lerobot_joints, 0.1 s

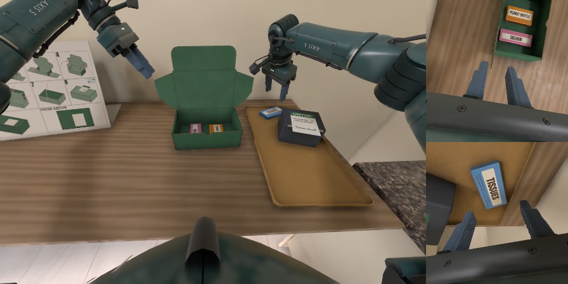R joints 105 24 -102 52 -94 89 -87, 652 -268 1007, 23 -25 -94, 90 42 11, 67. L joints 103 26 -75 46 -67 100 -62, 596 170 1108, 1 -51 -86, -100 -1 -1, 28. Torso joints 327. Base. Camera 111 -4 1261, 73 -3 -68, -5 -100 0
{"right_j1.pos": 105.4, "right_j2.pos": 23.9, "right_j3.pos": -102.1, "right_j4.pos": 52.3, "right_j5.pos": -94.3, "right_j6.pos": 89.0, "right_j7.pos": -86.9, "right_grip.pos": 61, "left_j1.pos": 103.0, "left_j2.pos": 26.5, "left_j3.pos": -75.1, "left_j4.pos": 45.7, "left_j5.pos": -67.1, "left_j6.pos": 99.8, "left_j7.pos": -61.6, "left_grip.pos": 25, "t1.pos": 327.0, "forward.pos": 0.0, "left.pos": 0.0, "turn_left.pos": 0.0}

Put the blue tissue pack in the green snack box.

{"right_j1.pos": 99.8, "right_j2.pos": 19.3, "right_j3.pos": -102.6, "right_j4.pos": 41.6, "right_j5.pos": -92.7, "right_j6.pos": 89.3, "right_j7.pos": -93.1, "right_grip.pos": 58, "left_j1.pos": 102.9, "left_j2.pos": 26.0, "left_j3.pos": -75.2, "left_j4.pos": 44.7, "left_j5.pos": -67.1, "left_j6.pos": 99.9, "left_j7.pos": -62.1, "left_grip.pos": 25, "t1.pos": 326.8, "forward.pos": 0.1, "left.pos": 0.0, "turn_left.pos": 0.0}
